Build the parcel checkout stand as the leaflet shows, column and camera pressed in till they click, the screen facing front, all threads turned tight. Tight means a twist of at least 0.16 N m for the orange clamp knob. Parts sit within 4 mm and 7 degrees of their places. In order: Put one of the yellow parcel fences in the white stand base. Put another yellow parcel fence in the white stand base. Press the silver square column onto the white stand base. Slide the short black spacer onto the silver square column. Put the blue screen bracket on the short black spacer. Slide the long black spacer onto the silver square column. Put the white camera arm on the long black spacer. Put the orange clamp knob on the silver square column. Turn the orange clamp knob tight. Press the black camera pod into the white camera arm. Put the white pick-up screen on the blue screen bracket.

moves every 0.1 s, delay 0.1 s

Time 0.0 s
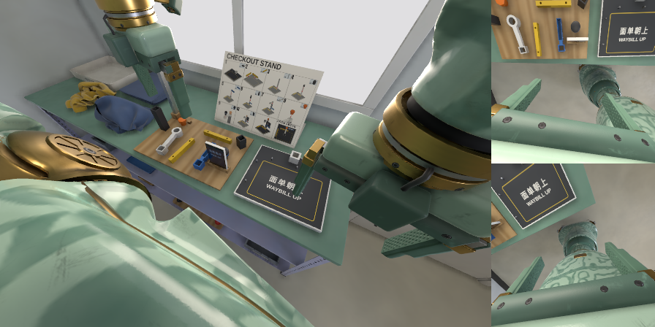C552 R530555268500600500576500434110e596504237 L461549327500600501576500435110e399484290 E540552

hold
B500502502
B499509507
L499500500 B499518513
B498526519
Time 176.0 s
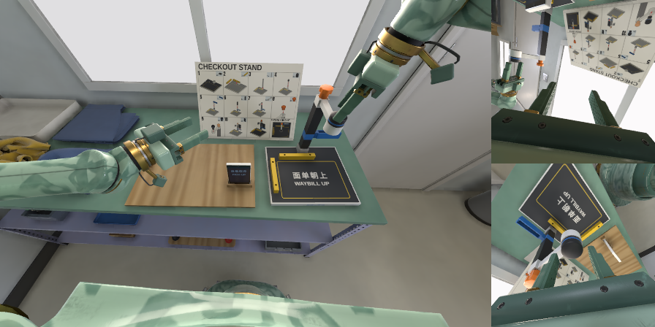C552 R556560334481598510450499413053e614515274 L470570334570509571429500570060e368545267 E504552

R459483493500491503500
R450491492501489504497
R447494491501489505500
R447495490501488506496
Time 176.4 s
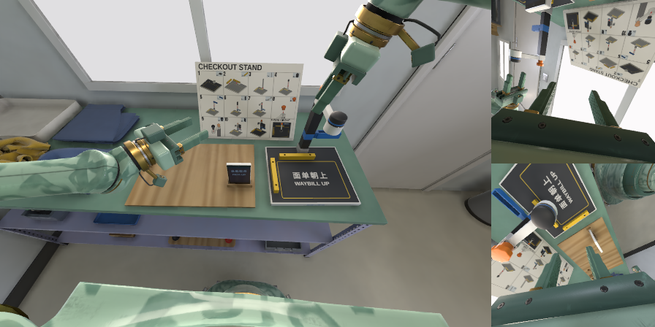C552 R534553330474596507465497406046e605512282 L470570334570509571429500570060e368545267 E504552

R446496490502488506500
R446498491502488505497
R447504491502489505500
R450512492502490506500
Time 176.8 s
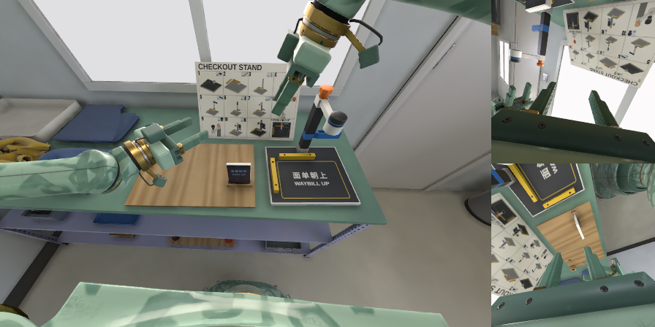C552 R510553326466594504483498401039e592513290 L470570334570509571429500570060e368544267 E504552

R459521493502491505500
R468527494502493504497
R477533496501495503500
R484536498501497503500
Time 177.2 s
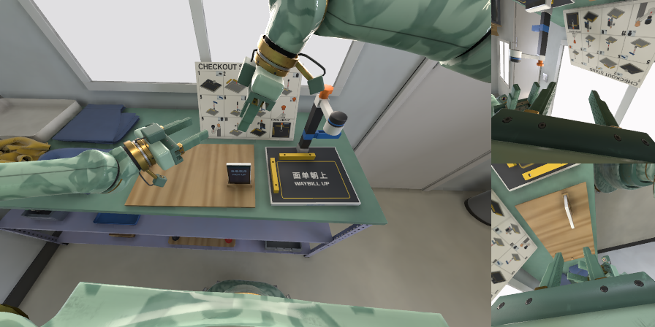C552 R495564324461592501494499400036e584520296 L470570334570509571429500570060e368544267 E504552

R490538498501498502500
R496539499
R498540499
R500538499
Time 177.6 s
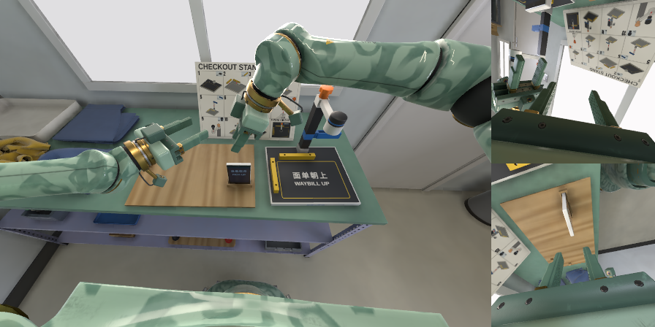C552 R492579324459591501496499400036e583528297 L470570334570509571429500570060e368544267 E504552

R501530499
R501521499
R500511500
hold
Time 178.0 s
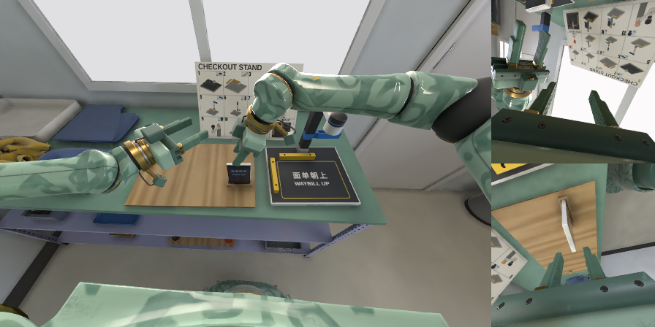C552 R492591324459591501496499400036e583536298 L470570334570509571429500570060e368544267 E504552

hold
R500499499
R500500499
R500507500500499500500
R501515500
R500520499
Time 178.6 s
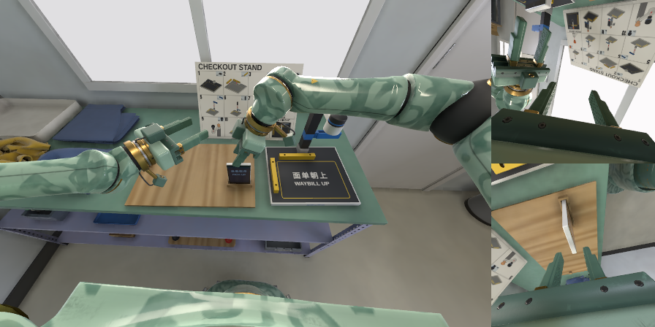C552 R492594324459591501497499400036e583538298 L470570334570509571429500570060e368545267 E504552

R500522499
R500521499
R500517500
R500510500
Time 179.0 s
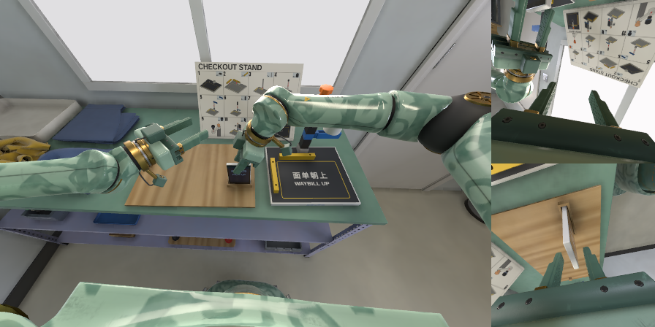C552 R492602324459591501497499400036e582542298 L470570334570509571429500570060e368544267 E504552

R500503500
hold
R501500499500499501464
hold
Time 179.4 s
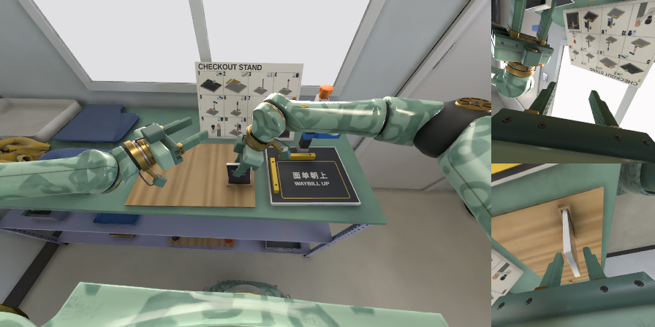C552 R492605324459591501497499400036e582544298 L470570334570509571429500570060e368545267 E504552

R500499500500500500500
hold
hold
R500499499
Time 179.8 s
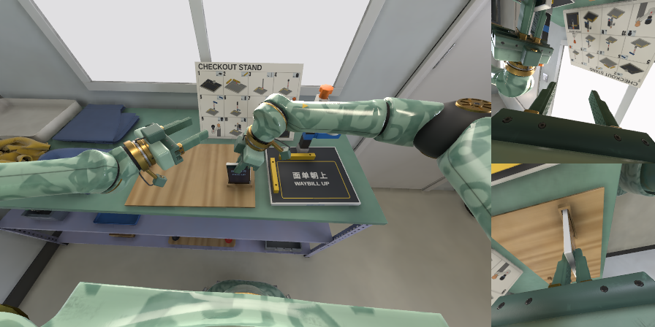C552 R492605324458591501497499400010e582544298 L470570334570509571429500570060e368544267 E504552

hold
hold
R500489499
R501478499
R506467497
